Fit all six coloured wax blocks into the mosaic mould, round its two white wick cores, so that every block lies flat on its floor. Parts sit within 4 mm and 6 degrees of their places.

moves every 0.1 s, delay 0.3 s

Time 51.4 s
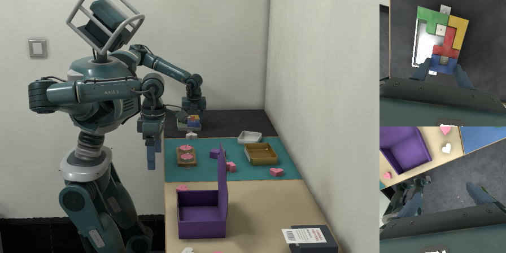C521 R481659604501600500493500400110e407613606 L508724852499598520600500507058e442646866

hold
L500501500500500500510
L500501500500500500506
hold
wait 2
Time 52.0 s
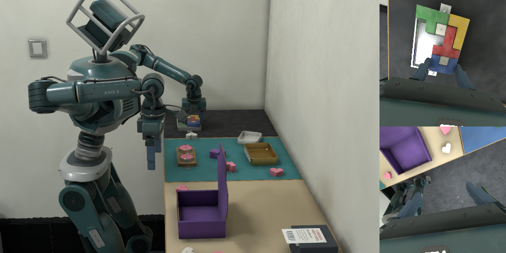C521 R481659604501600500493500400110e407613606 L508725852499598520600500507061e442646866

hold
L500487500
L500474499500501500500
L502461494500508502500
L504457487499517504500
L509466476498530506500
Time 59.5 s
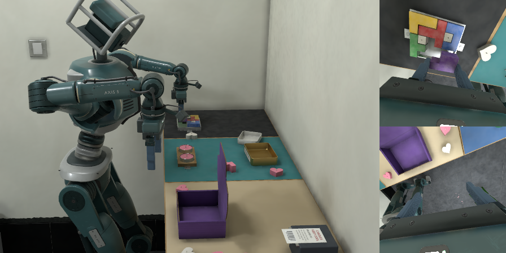C521 R481659604501600500493500400110e407613606 L493716854500600500507500400058e419650865

L500508500
L500509500
L500511500e504502500
L500512500e503503500
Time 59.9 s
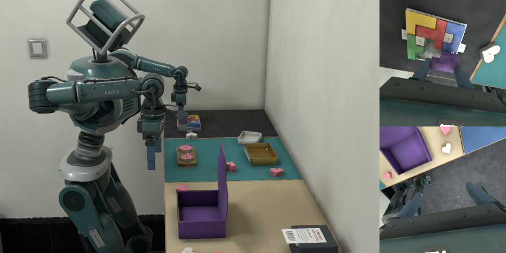C521 R481659604501600500493500400110e407613606 L493719854501600500506500400058e419649865

L501511500
L500509500
L500505500
L500502500
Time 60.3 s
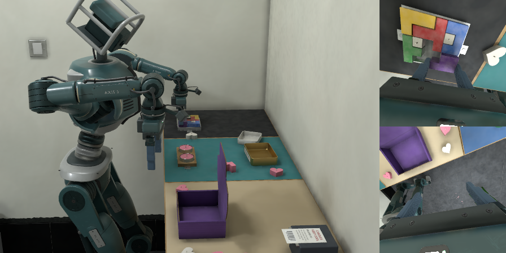C521 R481659604501600500493500400110e407613606 L493724854501600500506500400058e421650865

hold
hold
L500501500500500500510
L500501500500500500506
L500500500
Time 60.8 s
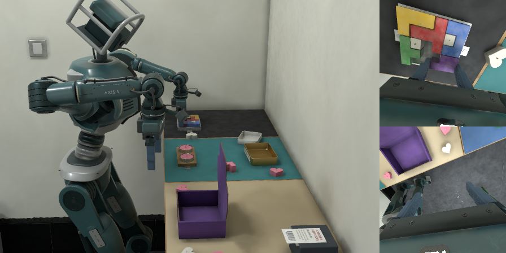C521 R481659604501600500493500400110e407613606 L493726854501600500506500400058e421650865

hold
hold
hold
L500489500
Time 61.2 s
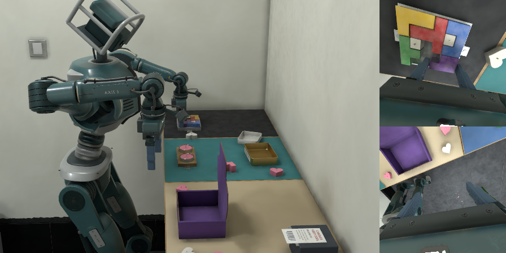C521 R481659604501600500493500400110e407613606 L493726854501600500506500400064e421650865

L500476499
L502461496500501500500
L505454489500504500500e500502500
L512461471500509500500e516501502
L519474452500515501503
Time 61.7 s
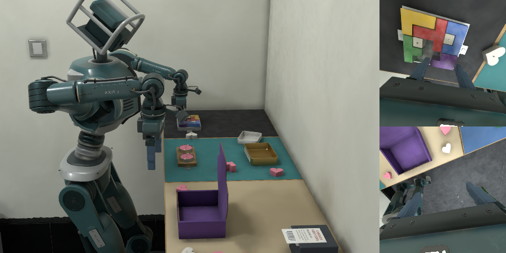C521 R481659604501600500493500400110e407613606 L493721854501600500506500400064e420650865

L524488441500519501500
L525498438500520500500
L524502438500519500500
L524502438500519500500
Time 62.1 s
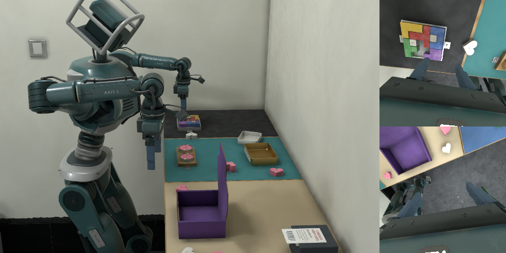C521 R481659604501600500493500400110e407613606 L498706843501600500494500400066e426649866

L525502437500520500500
L525503437499520500500e567486476
L524503438499519500503e563485471
L525502439499519500500
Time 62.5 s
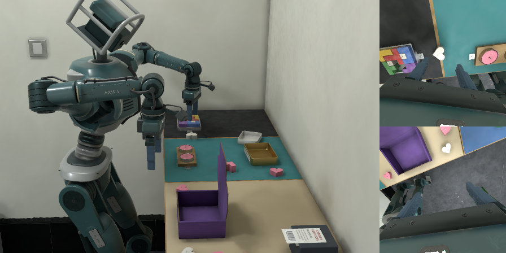C521 R481659604501600500493500400110e407613606 L508705817500600501467501406067e450643865

L525501438500519500500
L525501437500520500500
L524502437499520500500
L524503438499520500500e541499447
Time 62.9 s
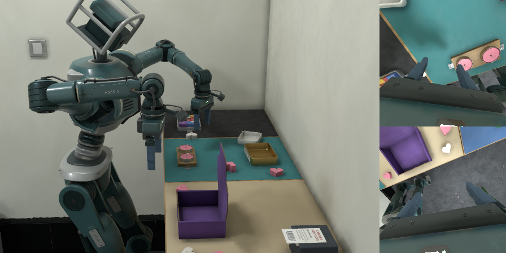C521 R481659604501600500493500400110e407613606 L518707791500600500442500419070e478637853

L525503438499519499503e536500443
L524504439500519499500e530501442
L522510445500517500500
L518517455500514500500
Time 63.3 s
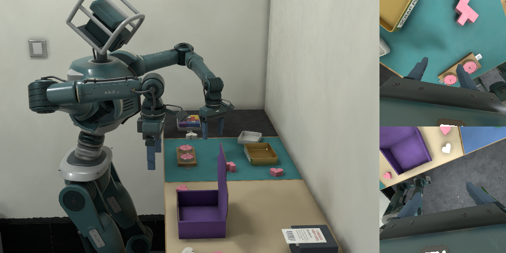C521 R481659604501600500493500400110e407613606 L529707765499600500421499439070e498637832

L512521472499509499500
L507520487499505499500
L503512497
hold
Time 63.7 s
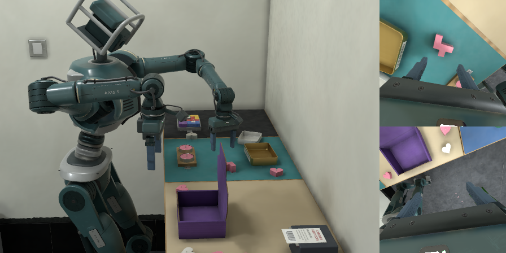C521 R481659604501600500493500400110e407613606 L538712742499600501409499459073e509640809

hold
L500500501
L500501500
L501505500
